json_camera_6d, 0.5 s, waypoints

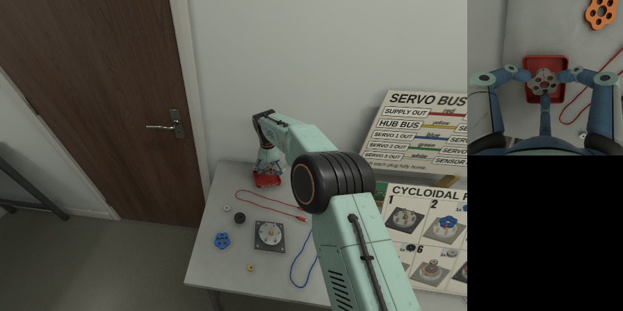R 164 64 787, 22 71 67, -34 70 -63, 46, tips 0 -32 132, 26 15 133, -26 16 134. Base. Camera 625, 0 -75 -66
{"arm": {"position": [0.164, 0.064, 0.787], "rotation": [0.914, 0.088, -0.395, -0.340, 0.699, -0.629], "gripper": 0.046, "thumb": [0.000, -0.032, 0.132], "index": [0.026, 0.015, 0.133], "middle": [-0.026, 0.016, 0.134]}, "base": [0.000, 0.000, 0.000]}

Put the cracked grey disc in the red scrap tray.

{"arm": {"position": [0.163, 0.071, 0.793], "rotation": [0.915, 0.089, -0.394, -0.338, 0.703, -0.626], "gripper": 0.030, "thumb": [0.000, -0.027, 0.131], "index": [0.020, 0.012, 0.130], "middle": [-0.020, 0.011, 0.130]}, "base": [0.000, 0.000, 0.000]}
